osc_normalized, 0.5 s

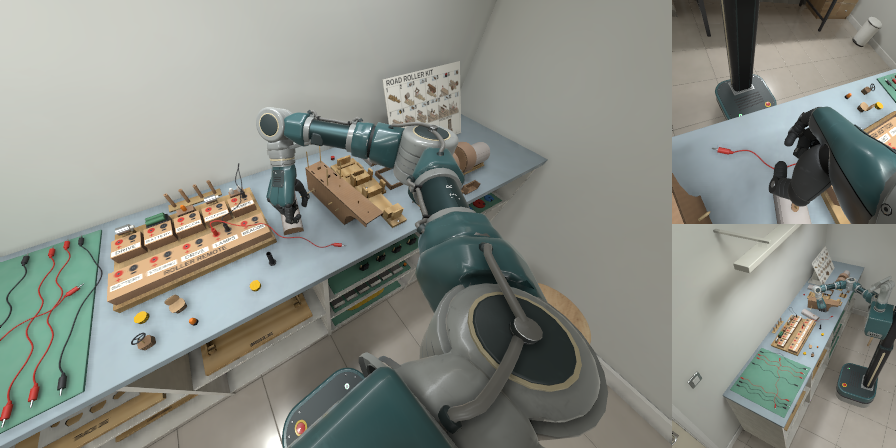R 494 -207 937, -10 -30 -95, -58 80 -19, 12, tips 17 28 107, 17 66 108, 7 43 74, -10 40 66, -22 39 60. Base. Head -36 52. Camera 115 -48 1396, 50 -36 -79, -58 -81 0

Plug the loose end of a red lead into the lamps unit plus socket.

[-0.051, -0.072, -0.278, 0.044, 0.345, 0.360, 0.75, 0.000, 0.000, 0.000, 0.000, 0.000, 0.000, 0.000, 0.000, 0.000, 0.000, 0.000, 0.000, 0.000, 0.000, 0.000, 0.000, 0.000, 0.000, 0.000, 0.000]
